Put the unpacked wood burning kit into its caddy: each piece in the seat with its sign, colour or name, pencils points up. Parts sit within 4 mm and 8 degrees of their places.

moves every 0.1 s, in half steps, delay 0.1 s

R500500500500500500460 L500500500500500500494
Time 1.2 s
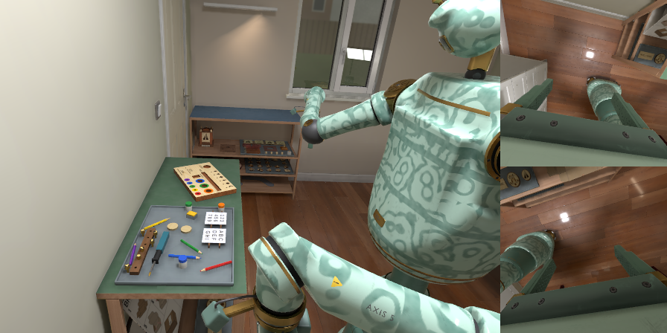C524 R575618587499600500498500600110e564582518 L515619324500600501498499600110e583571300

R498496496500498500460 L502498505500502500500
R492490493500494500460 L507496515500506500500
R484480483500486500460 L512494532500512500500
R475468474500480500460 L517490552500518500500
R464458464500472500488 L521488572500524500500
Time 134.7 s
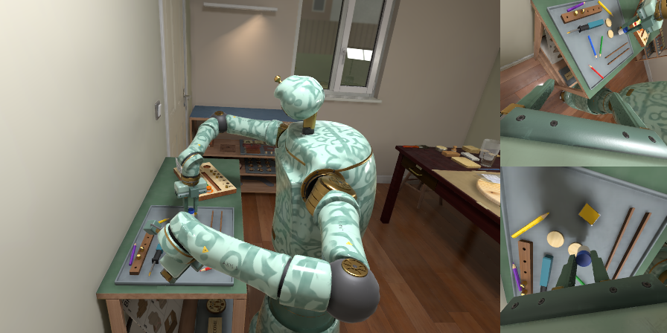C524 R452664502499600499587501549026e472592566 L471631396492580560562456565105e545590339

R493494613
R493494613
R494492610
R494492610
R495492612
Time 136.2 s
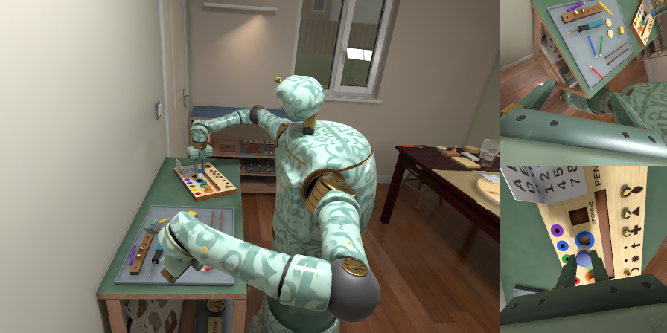C524 R447665588500600499587501550026e515593609 L471631396492580560562457565105e545590339

R501526508
R501512502
hold
hold
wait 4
R500502500
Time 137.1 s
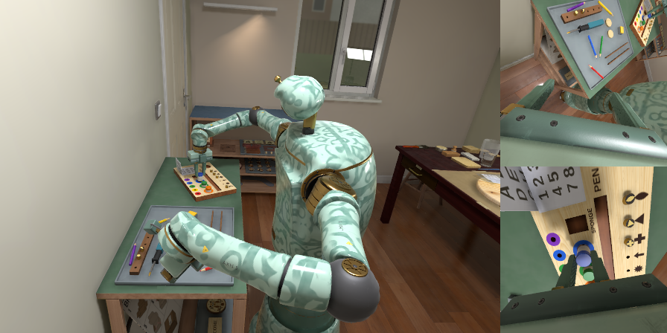C524 R447670590500600500587500550026e514595608 L471631396492580560562457565105e545590339

hold
R502504499
R502506499
R500508500
R500506500
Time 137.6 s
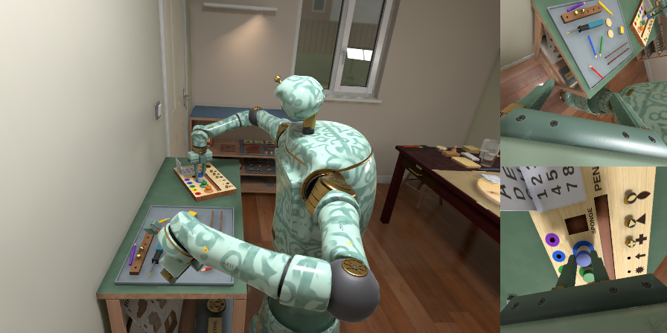C524 R447671590500600500587500550026e514595608 L471631396492580560562457565105e545590339

hold
hold
hold
R500506500
R500512500
R502514499
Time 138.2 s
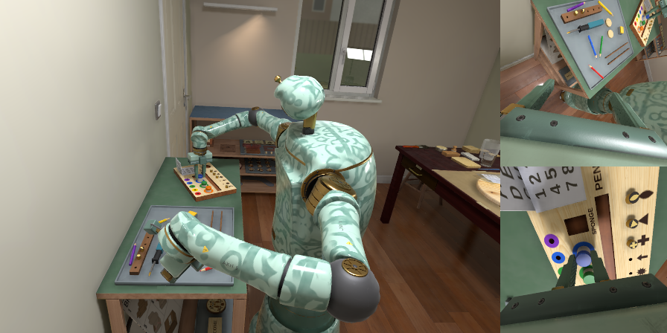C524 R447673590500600500587500549026e513595608 L471631396492580560562457565105e545590339

R502512499500500500508
R500508500
R500502500
hold
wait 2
R500488500
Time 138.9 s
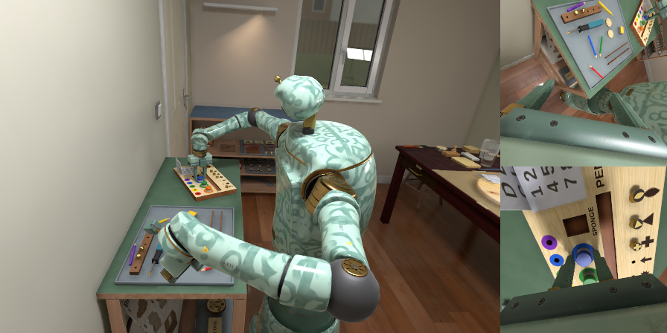C524 R447675590500600500587500549034e513596608 L471631396492580560562457565105e545590339

R500476500500502500500
R501470502500510500500
R501468502500520500500
R499466503500528500500
R496464506500534500500
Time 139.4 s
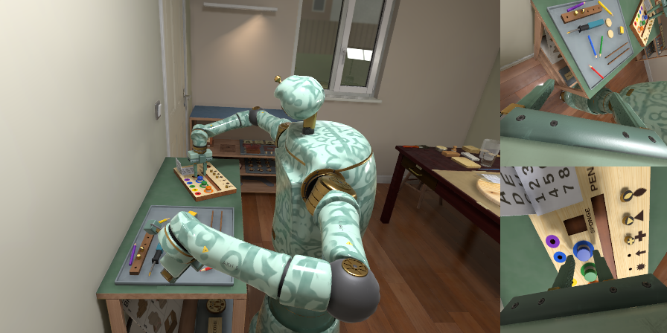C524 R447669590500600500591501542034e514595608 L471631396492580560562457565105e545590339

R493464511500536500500
R490466514500536500500
R486474520500536500500e495488498
R481480526500536500500
R480488528500536500500
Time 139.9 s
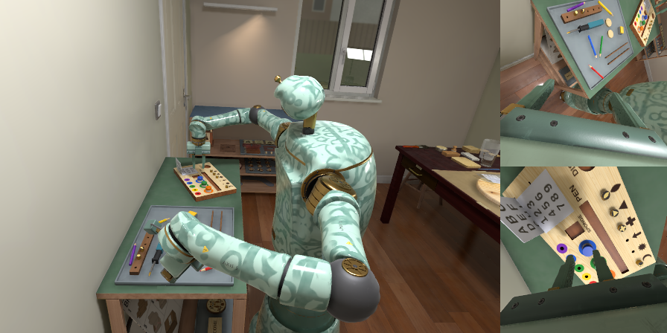C524 R445660593499600500599501510034e514593608 L471631396492580560562457565105e545590339

R478498529500536500500
R478504529500536500500
R478508529500536500500
R478510529501534502500
R478512529501534502500
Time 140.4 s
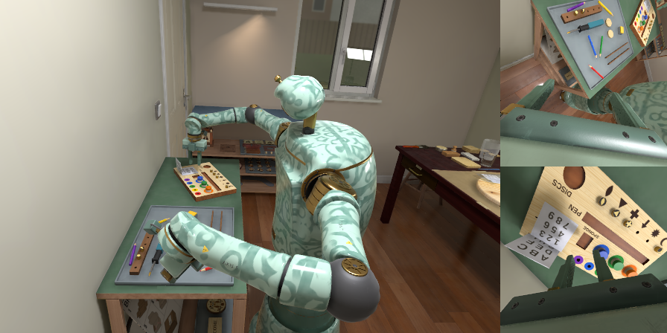C524 R438660602500600499596500472034e508592606 L471631396492580560562457565105e545590339

R480514528500536500500
R480514528500536500540
R480516526501536502540
R480518526503536501540
R481518526500536500527
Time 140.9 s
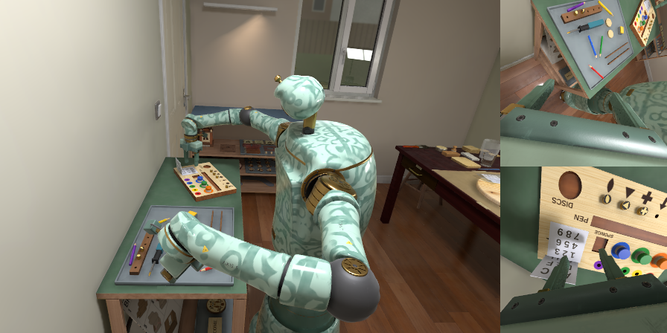C524 R433664609500600499583500444071e503594603 L471631396492580560562457565105e545590339

R483520525500534500500
R485524522501534502500
R485524518501532502500
R489522512500528500500
R494520508502522499500
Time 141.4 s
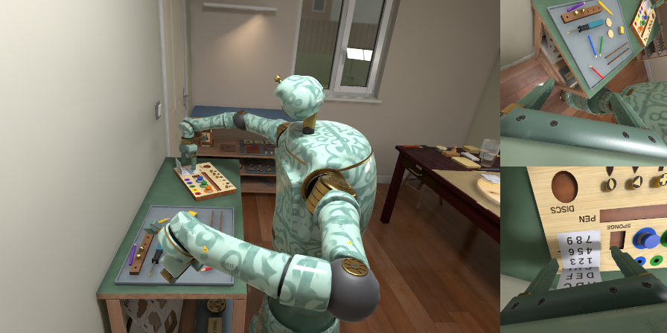C524 R428670615500600499560500420098e496598597 L471631396492580560562457565105e545590339

R499514504502514499500
R501506502501508502500
hold
hold
R500500500
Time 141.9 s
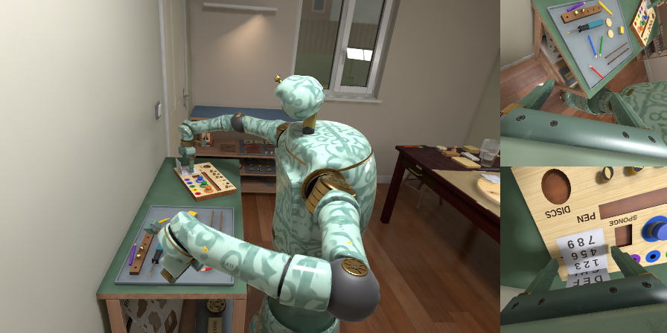C524 R427674617499600500549500413098e494600596 L471631396492580560562457565105e545590339

hold
hold
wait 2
R499508498
R499516498499500498500
R499518498
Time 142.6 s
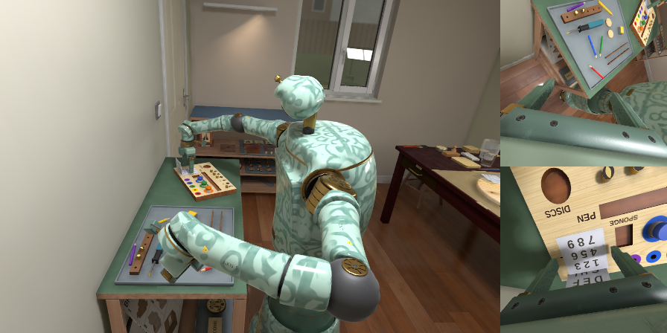C524 R427675616500600500549500413098e493602595 L471631396492580560562457565105e545590339

R499514498498498501500
hold
R503500501500500500500
hold
R501500502500500500485
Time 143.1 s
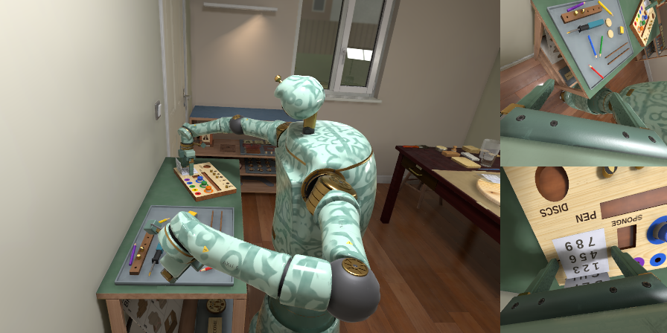C524 R427677616500600499550499413098e493603594 L471631396492580560562457565105e545590339

hold
hold
hold
hold
hold
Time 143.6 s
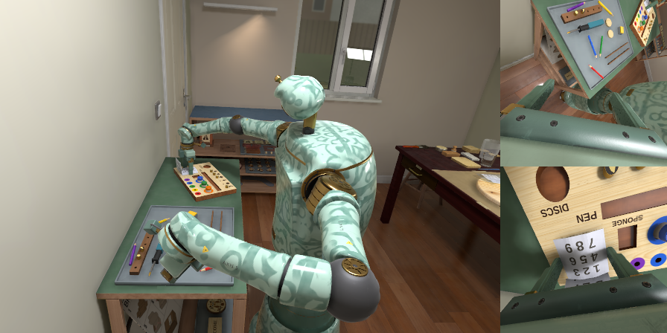C524 R427677616500600499550499413083e492603594 L471631396492580560562457565105e545590339

hold
hold
hold
hold
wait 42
R504496501
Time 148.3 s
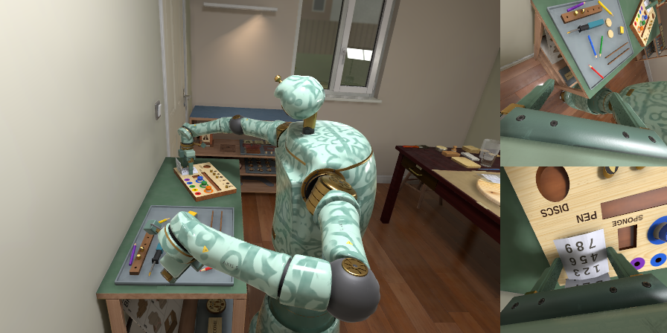C524 R427677616500600499550499413083e492603594 L471631396492580560562457565105e545590339

R507490502
R508486506
R510484505
R515476505
R520468502500502500500
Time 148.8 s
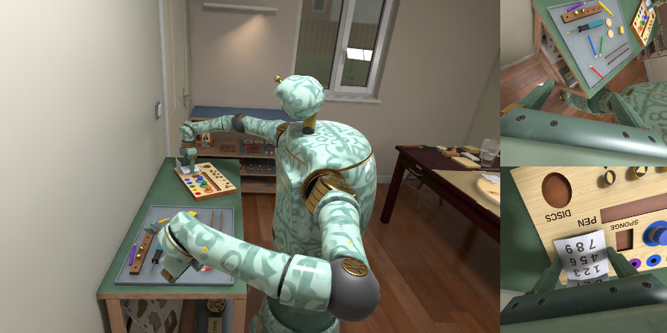C524 R429674617500600499550499413083e495601596 L471631396492580560562457565105e545590339

R530466477500506500500
R540470445500508500500
R542480421500510500500
R541490407500510500500e540484522
R539496399497510499500
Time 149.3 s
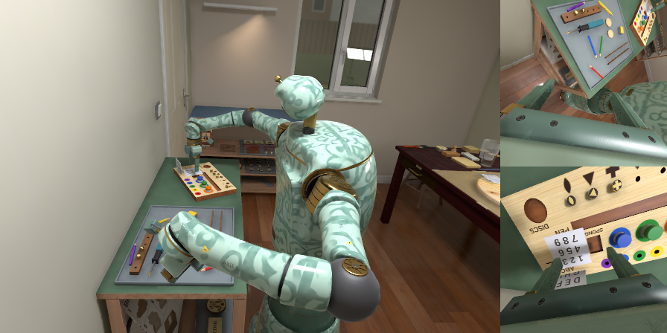C524 R438667604499600500544500410083e507596605 L471631396492580560562457565105e545590339

R538498397497510499500
R539498399499512498500
R538498397499512498500
R538498397498510501500
R538498397498510501500
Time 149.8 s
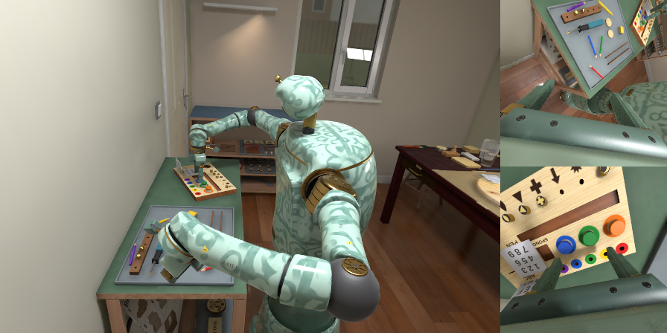C524 R448666577500600500534501406083e511594607 L471631396493580560562457565105e545590339

R536498398497510499500
R536500398497510499500
R539500399499510498500
R539498399499510498500e455494474
R537498400497510499500
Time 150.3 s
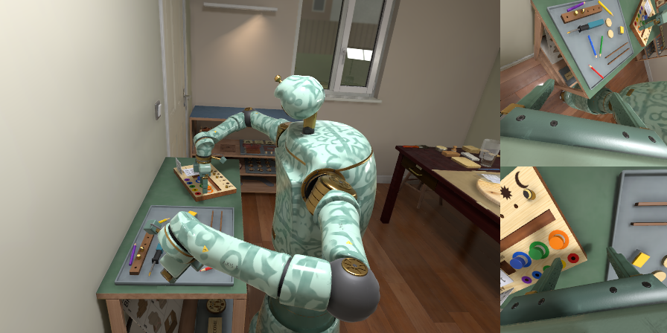C524 R458666549500600500525500403083e504595603 L471631396492580560562457565105e545590339

R537498400498510501500
R537498400498510501500
R539498399499512498500
R539500399499512498500
R537502400498510501500
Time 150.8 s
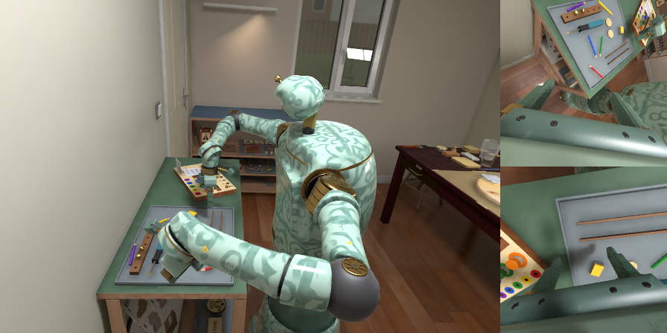C524 R468666521500600500515500401083e489596591 L471631396492580560562457565105e545590339

R534512405498510501500
R533524414498510501500
R524536436499508498500
R516540460499506498500
R508534480498504501500
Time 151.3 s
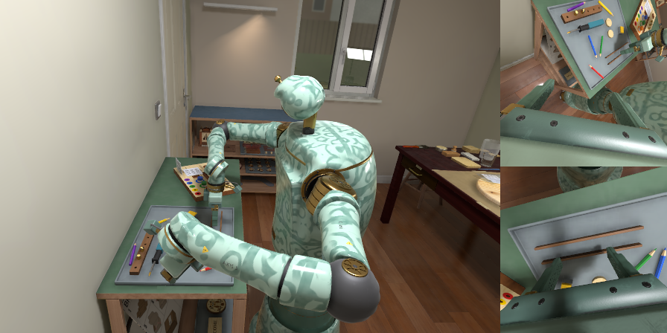C524 R476673498501600501506501400083e474605569 L471631396492580560562457565105e545590339

R504524494
R502512499
hold
hold
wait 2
R501488502500502500500
